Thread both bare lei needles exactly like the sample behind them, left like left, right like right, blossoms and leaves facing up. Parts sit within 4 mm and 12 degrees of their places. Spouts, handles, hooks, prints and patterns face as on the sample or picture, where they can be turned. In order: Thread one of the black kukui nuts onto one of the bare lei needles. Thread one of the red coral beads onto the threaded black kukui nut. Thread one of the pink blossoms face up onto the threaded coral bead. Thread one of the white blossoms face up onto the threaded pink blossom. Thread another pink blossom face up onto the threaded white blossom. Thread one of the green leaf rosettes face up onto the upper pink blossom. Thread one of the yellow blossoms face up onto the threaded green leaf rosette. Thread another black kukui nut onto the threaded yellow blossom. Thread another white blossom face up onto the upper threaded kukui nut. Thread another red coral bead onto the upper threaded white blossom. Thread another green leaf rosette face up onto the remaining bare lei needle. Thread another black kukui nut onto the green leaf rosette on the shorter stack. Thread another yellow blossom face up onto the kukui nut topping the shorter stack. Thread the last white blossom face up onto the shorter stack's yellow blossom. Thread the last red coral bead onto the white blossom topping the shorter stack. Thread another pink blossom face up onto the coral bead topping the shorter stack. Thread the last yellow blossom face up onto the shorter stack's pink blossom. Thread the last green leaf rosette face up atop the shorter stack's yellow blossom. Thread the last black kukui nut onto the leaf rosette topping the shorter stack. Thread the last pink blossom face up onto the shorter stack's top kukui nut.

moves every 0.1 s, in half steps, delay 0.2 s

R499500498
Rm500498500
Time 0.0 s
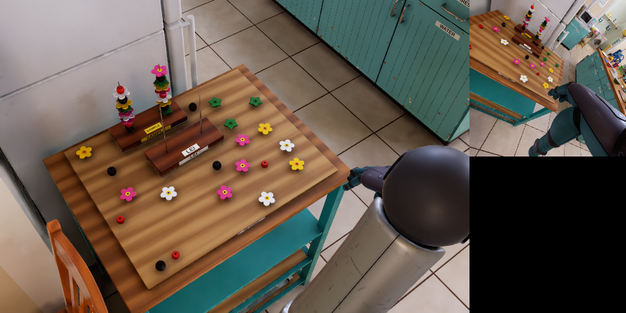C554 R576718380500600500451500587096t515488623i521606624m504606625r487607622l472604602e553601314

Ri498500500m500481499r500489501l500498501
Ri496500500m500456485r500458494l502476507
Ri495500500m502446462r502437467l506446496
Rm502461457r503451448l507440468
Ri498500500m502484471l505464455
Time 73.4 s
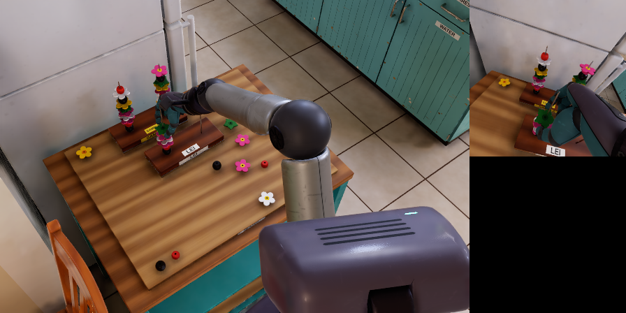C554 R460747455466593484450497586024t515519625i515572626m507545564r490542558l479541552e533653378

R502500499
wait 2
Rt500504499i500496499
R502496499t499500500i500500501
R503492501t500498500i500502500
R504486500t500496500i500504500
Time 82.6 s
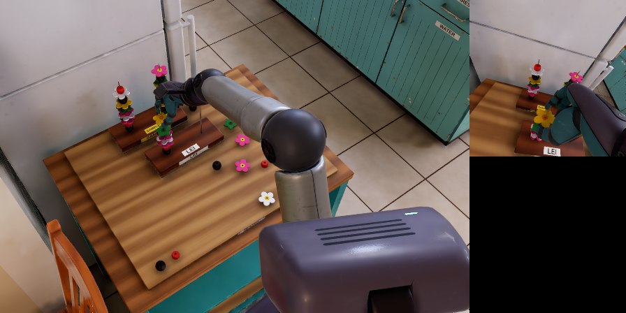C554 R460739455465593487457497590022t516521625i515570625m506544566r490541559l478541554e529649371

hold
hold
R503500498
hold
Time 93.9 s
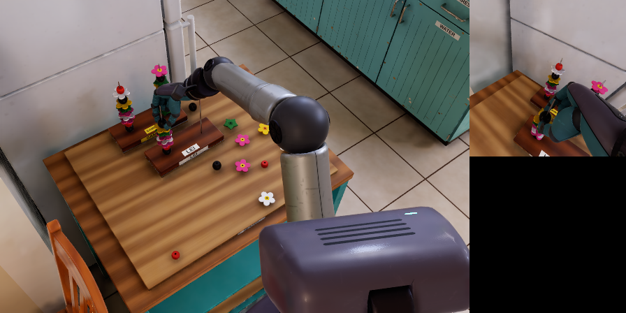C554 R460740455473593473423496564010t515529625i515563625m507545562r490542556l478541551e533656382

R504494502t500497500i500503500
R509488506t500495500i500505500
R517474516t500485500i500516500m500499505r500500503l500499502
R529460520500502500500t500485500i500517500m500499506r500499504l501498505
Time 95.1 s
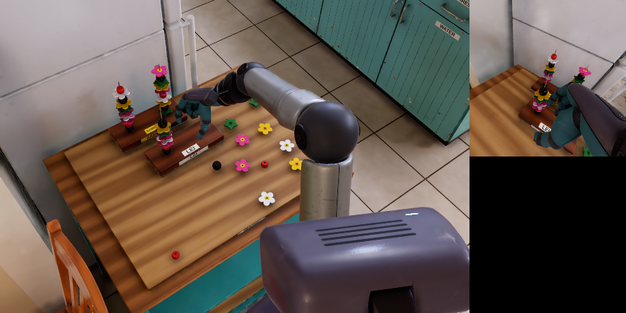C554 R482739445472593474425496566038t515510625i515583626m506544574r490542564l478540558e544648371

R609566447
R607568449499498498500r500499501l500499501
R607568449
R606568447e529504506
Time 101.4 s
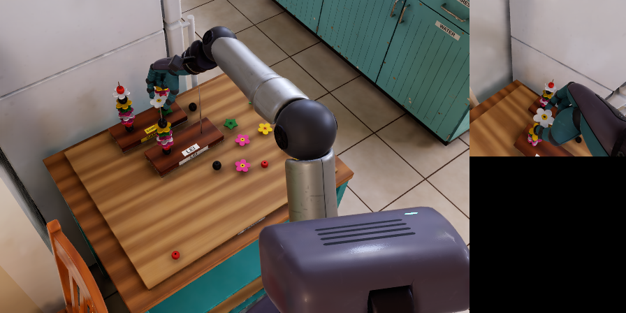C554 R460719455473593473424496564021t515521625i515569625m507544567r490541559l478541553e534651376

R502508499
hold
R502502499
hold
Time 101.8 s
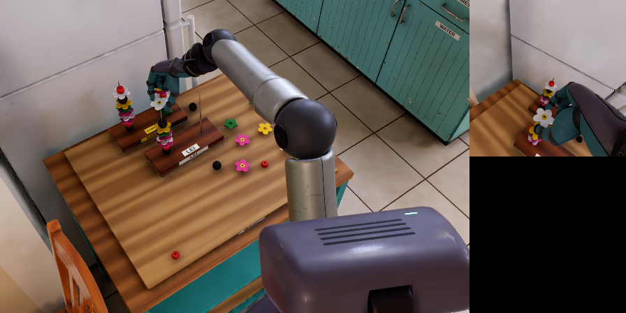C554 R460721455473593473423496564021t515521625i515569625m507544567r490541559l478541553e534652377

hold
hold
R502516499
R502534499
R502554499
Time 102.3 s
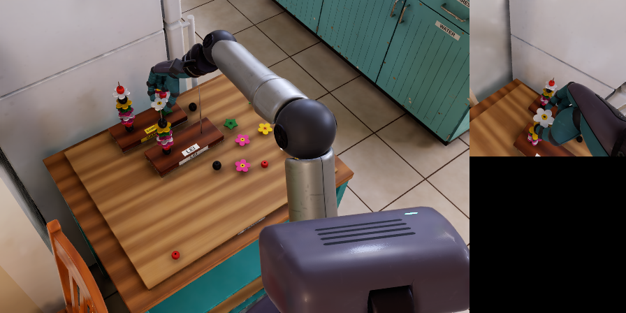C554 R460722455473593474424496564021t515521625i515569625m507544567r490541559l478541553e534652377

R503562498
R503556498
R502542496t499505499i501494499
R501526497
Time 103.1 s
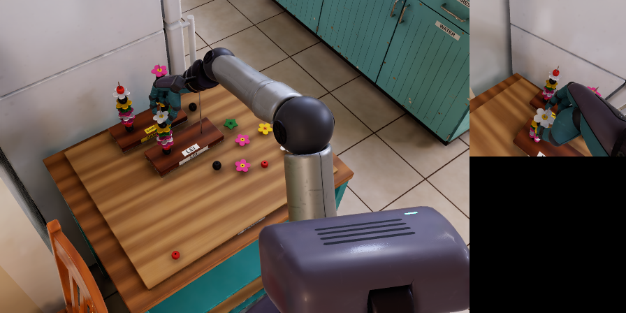C554 R460734455473593473423496564021t514521624i515569625m507544567r490541559l478541553e534654381

Rt500503500i500497500
R502496499t499500500i499500500
R502492496500498500500t500498500i500502500
R501484494500496500500t500496500i500504500
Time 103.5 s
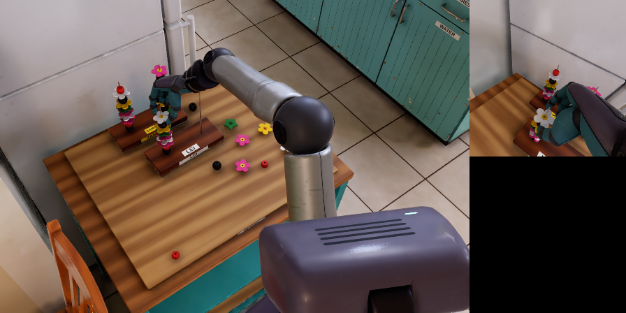C554 R460734455473593473424496564022t514520625i515570626m507544567r490541559l478541553e534654381

R502470485500492500500t501491500i501511500m500500502r500500502l500500501
R507456472500488500500t501494500m500500505r500499504l501498503
R516452441500482500500i500505500m500500506r500499504
R525460414500476500500r500499504l501499503
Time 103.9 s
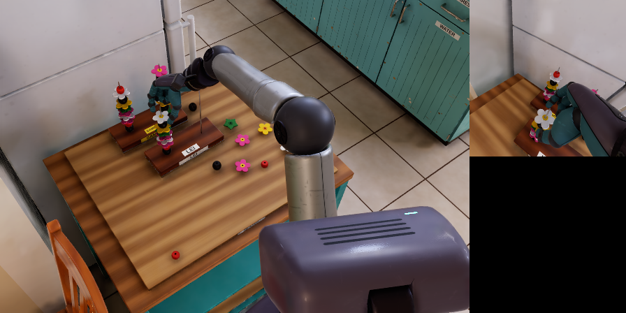C554 R460731453474593472421496562034t514513625i515580626m507544569r490541561l478540555e535653379

R526494390500472500500m500500503r500500502e522464444
R526530381500470500500r500500502l500500502
R519558383500470500500r500500502l500500502
R515572387500472500500
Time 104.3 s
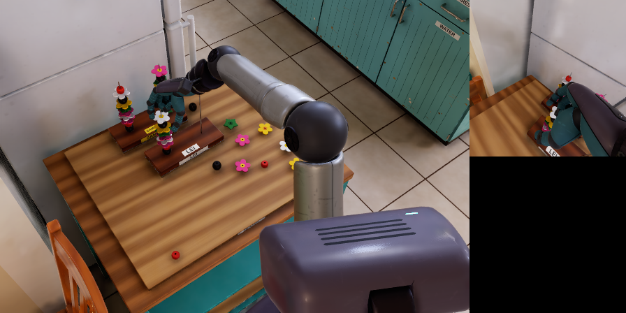C554 R464728439478593470414496551035t515512625i515581626m507543574r490540565l479539558e539648371

R514576388500472500500
R514580388500472500500
R514580388500472500500
R514580388500472500500
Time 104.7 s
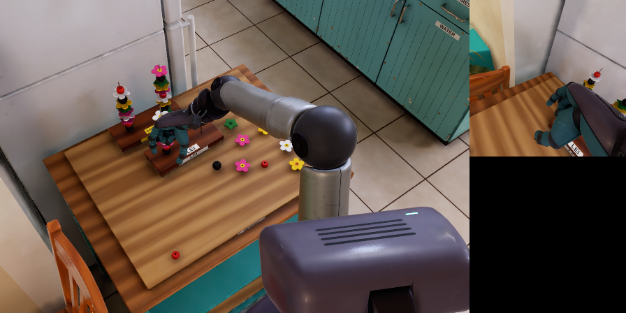C554 R466740421483593467407496537035t515512625i515581626m507543574r490540566l479539559e541646368

R515580390500472500500
R513580391500472500500
R513582391499472498500
R513582391499472498500
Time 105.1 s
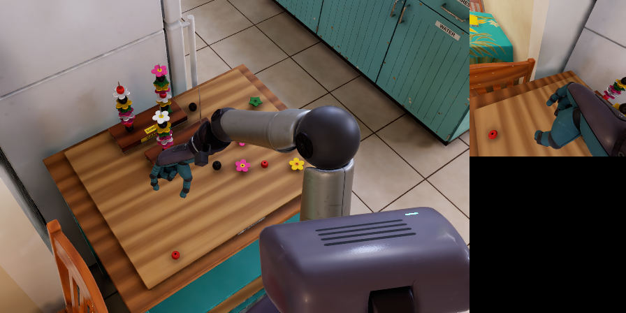C554 R468752404488593465403496523035t515512625i515581626m507543574r490540566l479539559e542646369

R512580397500474500500
R512574408500476500500
R508564425500480500500
R507554442500484500500
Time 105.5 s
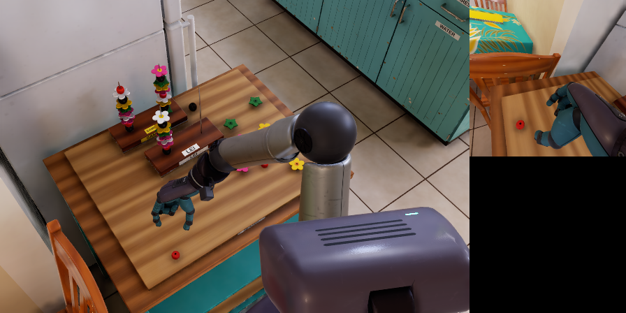C554 R470765388494593463400497508035t515512625i515581626m507543574r490540566l479539559e541649374

R505538459500488500500
R505526474
hold
hold
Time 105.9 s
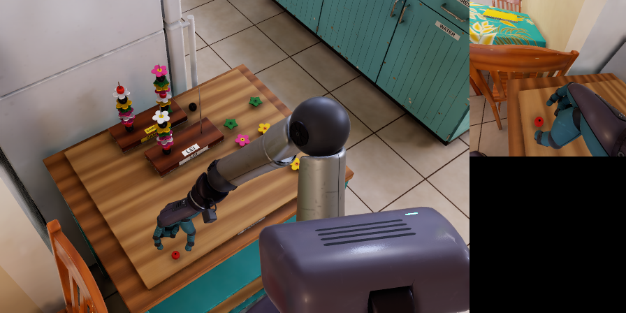C554 R471772381497593463400497501035t515512625i515581626m507543574r490540566l479539559e540652379

hold
R502500499
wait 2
R502512499t500505500i500495500
R502522499
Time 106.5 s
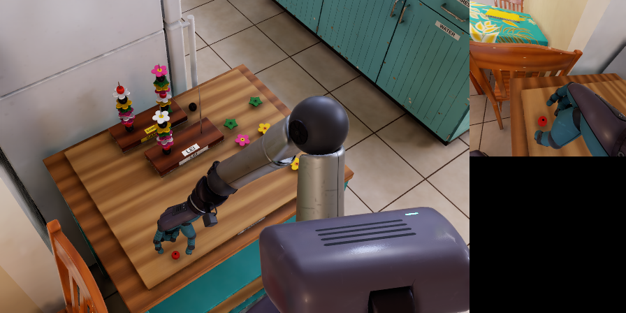C554 R471773380497593463400497500035t515512625i515581626m507543574r490540566l479539559e540653380

R502526499i500494500
R502522499t500504500i500493500
R501514497t500504500i500493500
Rt500504500i500493500
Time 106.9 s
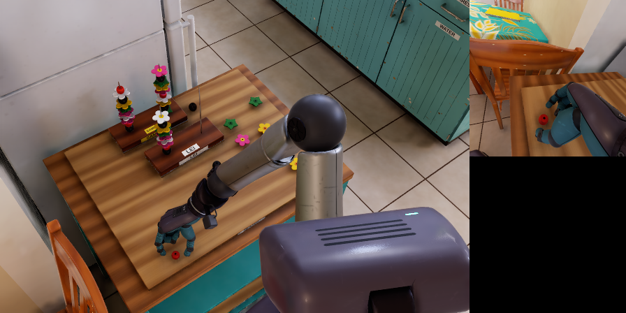C554 R471777380497593463400497500026t515518625i515573626m507543574r490540566l479539559e540655383

Rt500505500i500493500
R502500499t500505500i500493500
Rt500505500i501492500
Rt500506500i501493500
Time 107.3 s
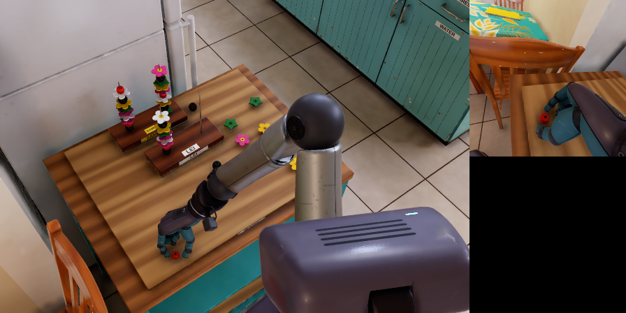C554 R471778380497593463400497500016t515523625i515564626m507543574r490540566l479539559e540656384

Rt500506500i501493500
Rt500506500i501493500
Rt500504499i501494498r500500499
Rt501508497i502490495m500500497r500500497l500500498
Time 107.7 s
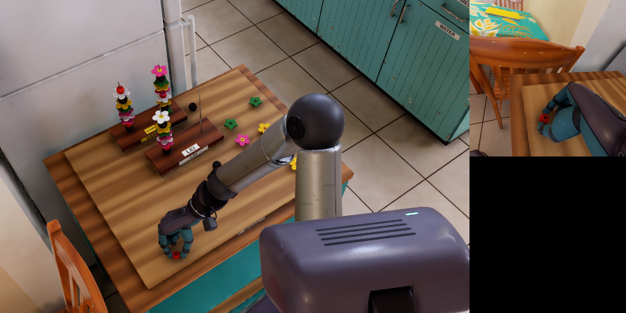C554 R471778380497593463400497500008t515528625i516558627m507543574r490540566l479539559e540656384

Rt501509497i501491496l501500497
Rt501513497i501489497m500500497r500500497
Rm500500497r500500497l501501497
hold
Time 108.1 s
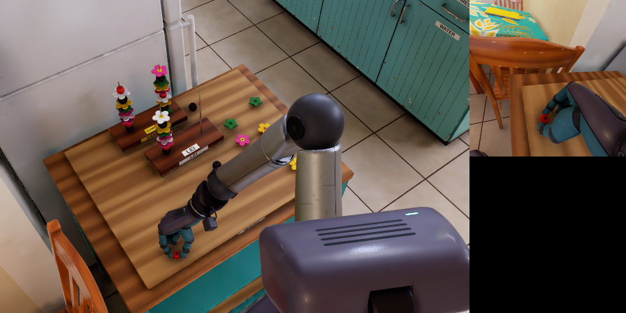C554 R471778380497593463400497500008t515528624i516557626m507544571r490540563l479539557e540656384

Ri502487496m500500497r500500497l500500498
R500498500m500500497r500500497l500500498
R500492504m500500497l500500498e494496490
R500482512i502488496m500500497r500501498l500501498e494490483
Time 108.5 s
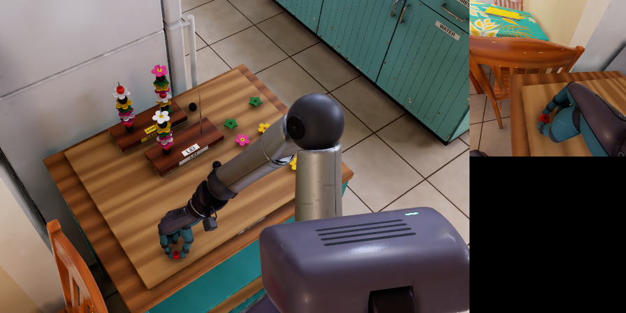C554 R471778380497593463400497500007t515528625i516557627m507544567r490540559l479540554e540656384

R499464524500504500500e498480471
R496444540500508500500m500501498r500501499l500501499e501472460
R494424560500512500500e505466450
R491410578500514500500m500501498r499501499l500501499e505468447
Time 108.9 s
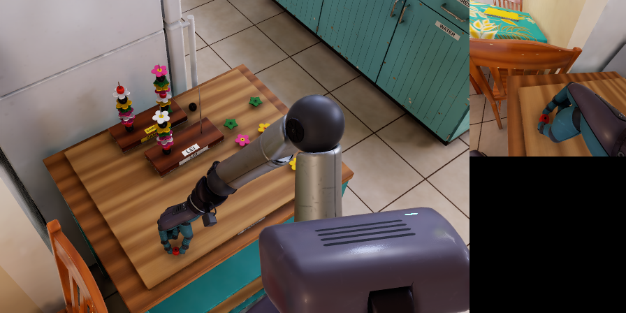C554 R470774383496593463400497502007t515528625i516557626m507544564r490541558l479541552e539653380

R489402593500516500500e504474453
R488400603500518500500
R487400609500520500500r500502499
R486402612500520500500
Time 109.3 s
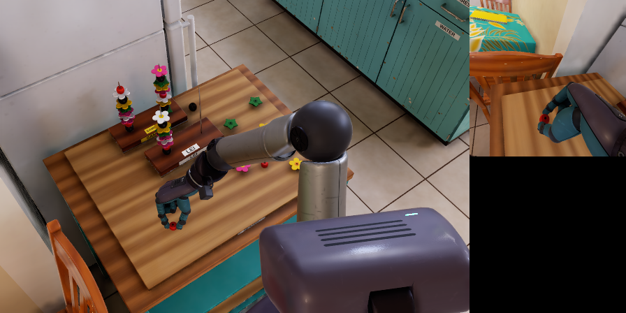C554 R468759396493593463401497510008t515528625i516557626m507545563r490541557l478542551e540649373

R486402612500520500500
R486402612500520500500
R487400613500520500500
R487402613500520500500
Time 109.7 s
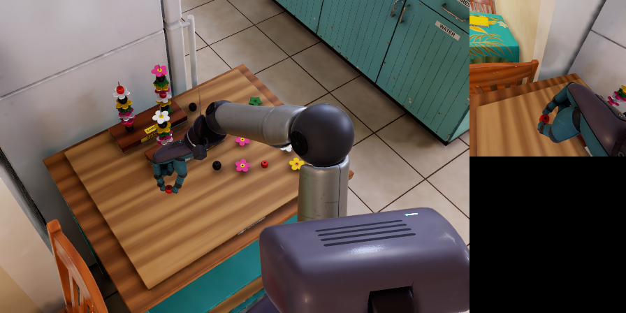C554 R465744414489593464402497521008t515528625i516557626m507545563r490543556l478542551e540648371

R488404615501520502500
R486408614501518502500
R486414614501518502500
R485422613500518500500
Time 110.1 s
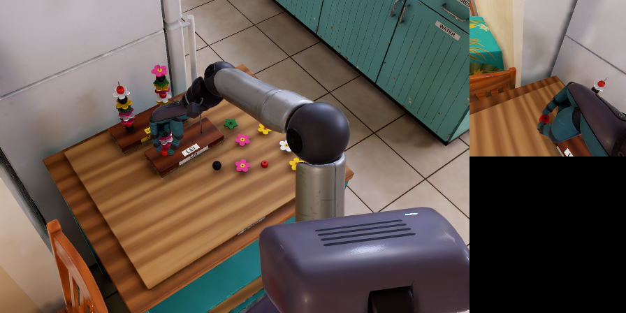C554 R463729432486593466405497531008t515528625i516557626m507545563r490543556l478542551e538649374

R488438603500516500500
R489456589500514500500
R493482565500510500500
R496500543
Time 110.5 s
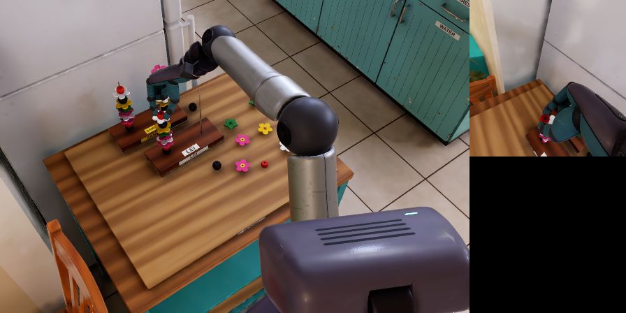C554 R461719449483593467408497539008t515528625i516557626m507545563r490543556l478542551e535655381

R497508523501504502500
hold
hold
hold
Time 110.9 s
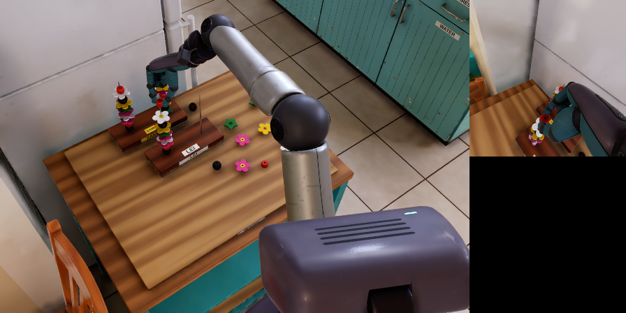C554 R460719455481593467409497542008t515528625i516557626m507545563r490543556l478542551e534657385

R502500499
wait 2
R499498498
hold
R499500498
R499502498
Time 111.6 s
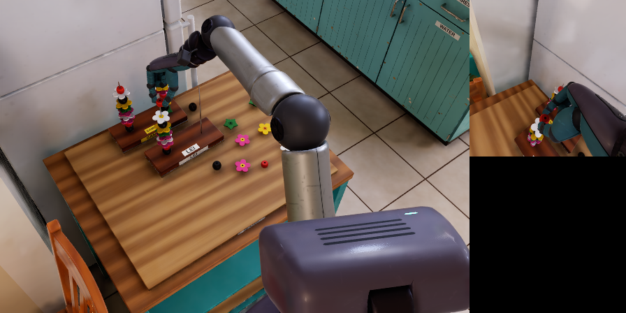C554 R459719455481593468409496542008t515528625i516557626m507545563r490543556l478542551e534657385

R502506499
R502508499
R502512499
R502512499
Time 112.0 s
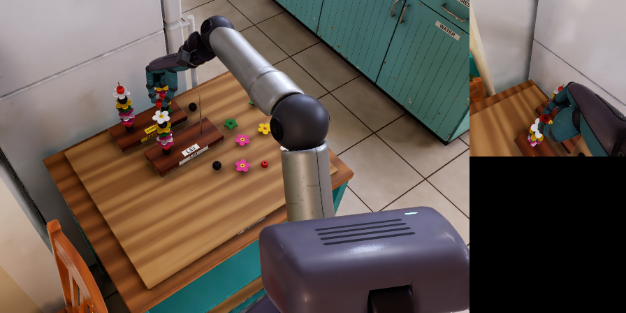C554 R459720455481593468409496542008t515528625i516557626m507545563r490543556l478542551e534658385

hold
hold
hold
hold
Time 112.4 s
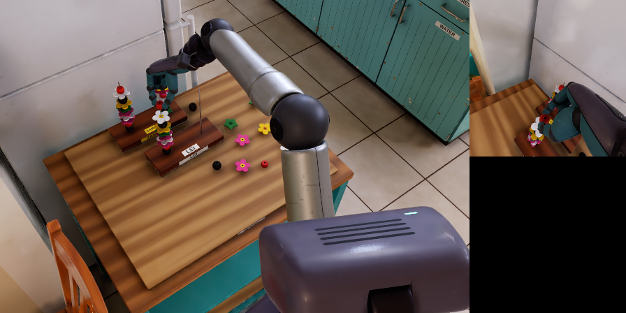C554 R459722455481593468409496542008t515528625i516557626m507545563r490543556l478542551e534658385

R501520497
R501540497
R501550497
R502544499
R503528498
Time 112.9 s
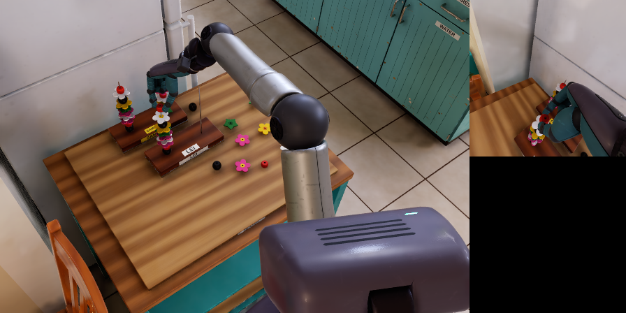C554 R459726455481593468409496542008t515528625i516557626m507545563r490543556l478542551e534659386

hold
hold
R502500499
hold
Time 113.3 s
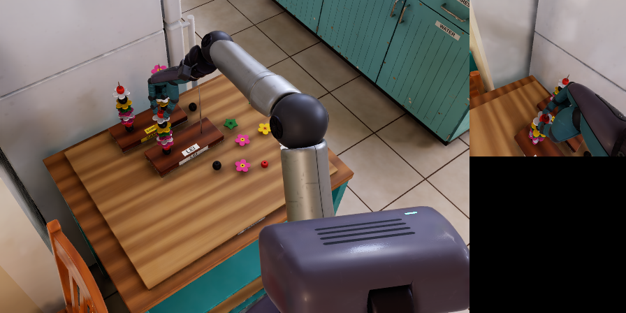C554 R459730455481593468409496542008t515528625i516557626m507545563r490543556l478542551e534659387

hold
Rt501506499i501494498
R502496499t500501500i500501500
R504496502t500498500i500502500
R508498509t500496500i500504500
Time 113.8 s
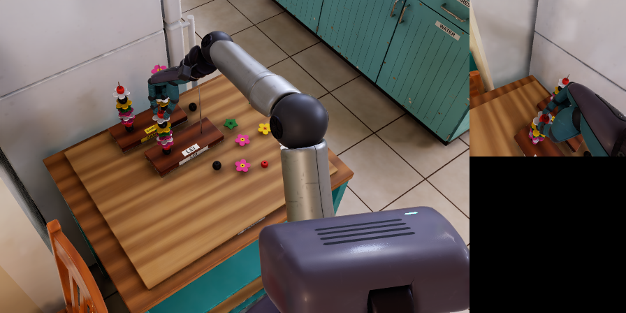C554 R459730455481593468409496542009t515527625i516558627m507545563r490543556l478542551e534660387

R516496523500502500500t500490500i499514499m500500502r500499502l500499501
R526492535t500480499i499524498m500497504r500500504l501497503
R544482546500504500500t500484499i499522499m500500505r500499504l501498505
R565472549500504500500t500493499i500512499m499500506r500497504l500499503
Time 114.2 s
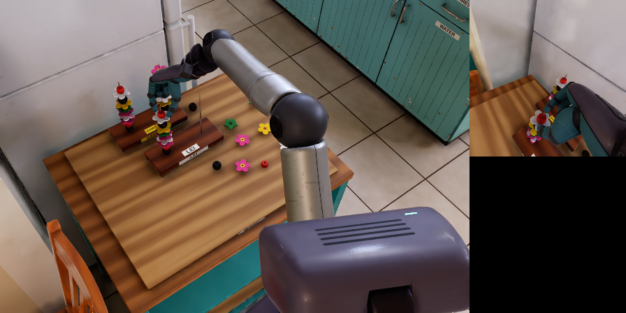C554 R461730458481593468410496542027t515516625i515572626m507544565r490542558l478540552e534661389

R588464544500506500500i500504500m499500506r500498504l500500502
R605464541500508500500m500500505r500499505l500501503
R604496547500510500500m500500504r500501503
R590536555500510500500i500499500m500500502r500500502l500500502e525524529
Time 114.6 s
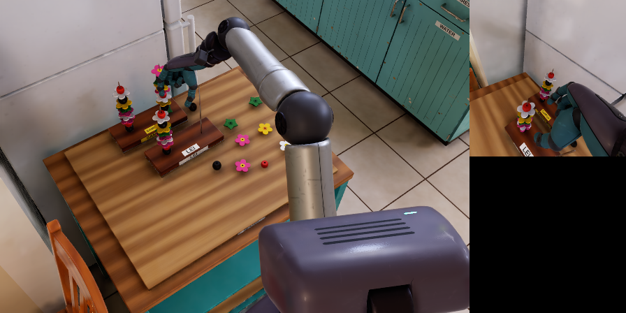C554 R473725465480593468411496545040t515509624i515585625m506544572r490540564l478539556e538662391

R568572557500510500500r500500501
R551592553500510500500l501500501
R545600543500508500500l501500501
R545604536500508500500
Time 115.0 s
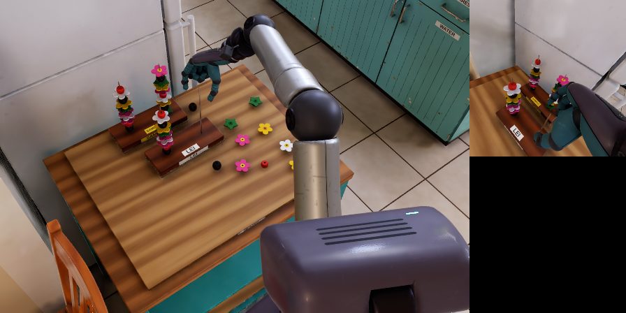C554 R485733474478593469413496550040t515509624i515584625m506544574r490540566l478539559e542666396

R548604532500506500500
R549606526500506500500
R552604527502506499500
R553602526502506499500
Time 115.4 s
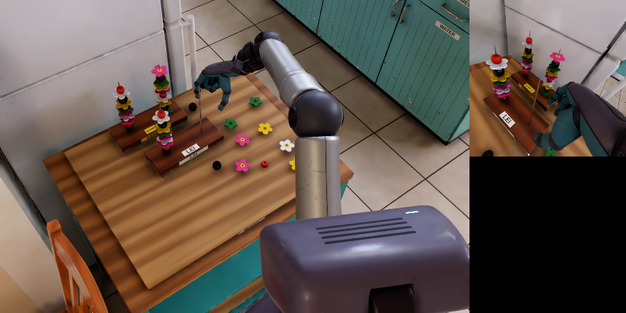C554 R492749480477592470415496553040t515509624i515584625m506544574r490540566l479539559e545673402

R552594524502506499500
R551584522
R545570519500504500500
R538556516
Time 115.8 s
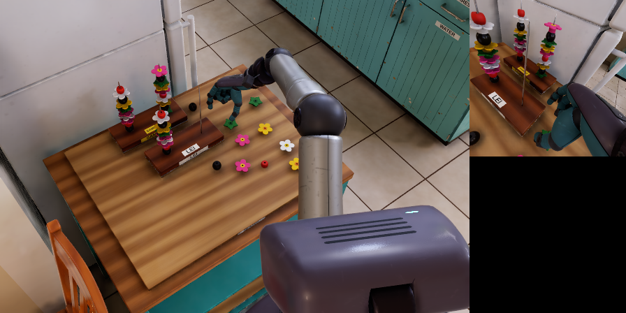C554 R500765484476593471417497556040t515509624i515584625m506544574r490540566l479539559e549681407

R526538512
R516524507500502500500
R508512502
hold
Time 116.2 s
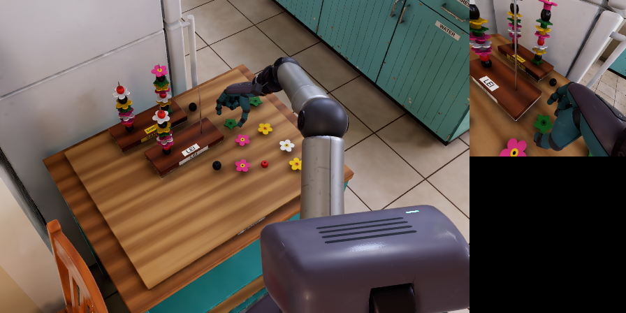C554 R505772487476593471418497557040t515509624i515584625m506544574r490540566l479539559e551687410

hold
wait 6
R498510497t500505500i500495500
R498520497
R498524497t500505500i500495500
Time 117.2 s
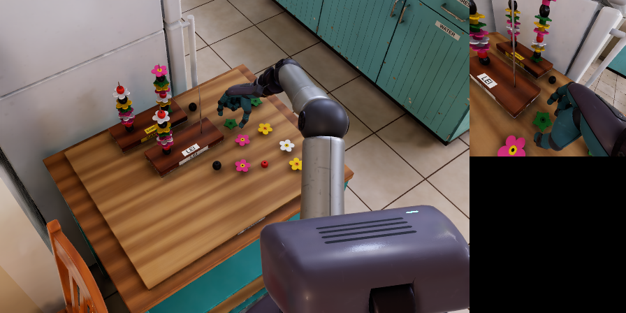C554 R505773487476593471418497557039t515509624i515584625m506544574r490540566l479539559e552688411

R501520497t500504500i500495500
R501512497t500504500i500495500
Ri500495500
Rt500504500i500495500
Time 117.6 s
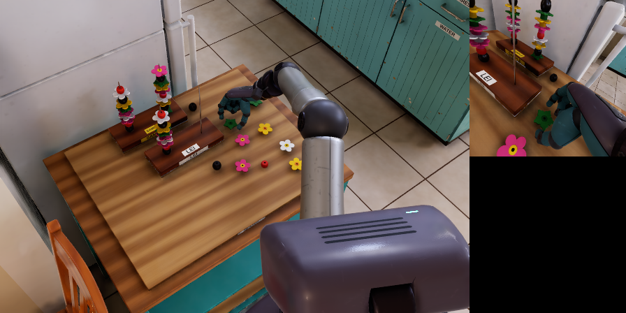C554 R505777487476593471418497557030t515516624i515577625m506544574r490540566l479539559e552689411

Ri500495500
Rt500500501i500498500
Rt501503500i501496499
R498490497t501507499i501493499m500500497r500500497l500500497
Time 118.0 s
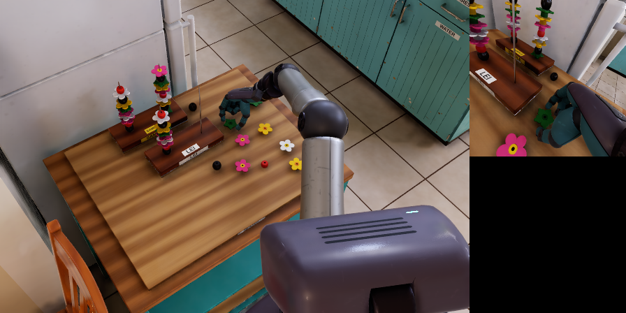C554 R505777487476593471418497557025t515518624i515573626m506544574r490540566l479539559e552690412

R496480493
R491458489t500508499i500493499m500500497r500500497
R486438485m500500497r500500497l501501498
R480414479m500500497l501501498e484444470
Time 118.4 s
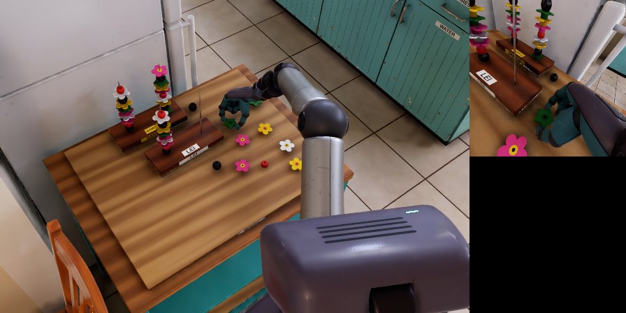C554 R504775486476593471418497557024t515519624i515572625m506544571r490540563l479539556e551688411

R477394474m500500497r500500497l500501498e481434462
R473380472e480428456
R472370470m500500497r500501498l500500498e482430452
R470368469e481434450
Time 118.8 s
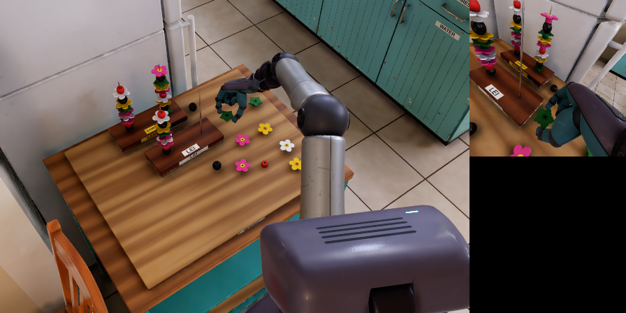C554 R501761483476593471418496557024t515519624i515572625m506544567r490540560l479541554e549678405

R471366471
R471366471m500501499r499501499l500501499
R472368470
R468370470
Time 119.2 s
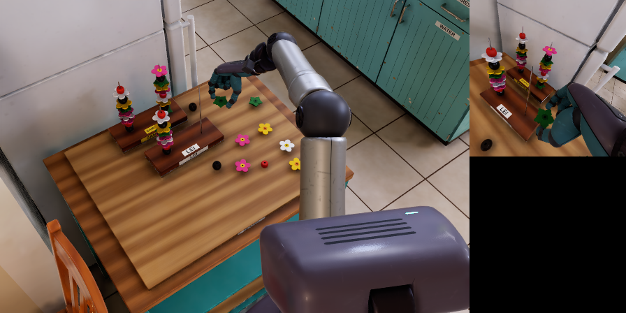C554 R496740479476593471418496557024t515519624i515572625m506544565r490541558l479541552e547668397

R462378472
R449402478
R442434482
R449470486
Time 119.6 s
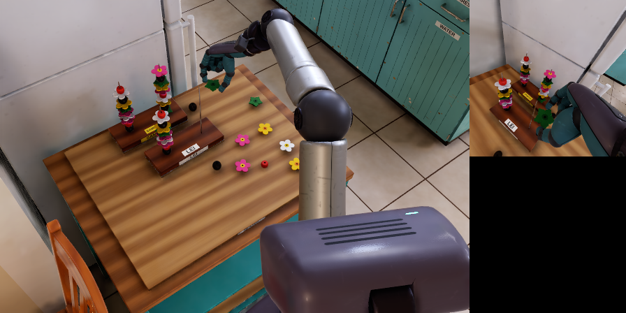C554 R491721475476593471418497557024t515519624i515572625m506545564r490542558l478542552e544661391

R463498490
R480508494
hold
hold
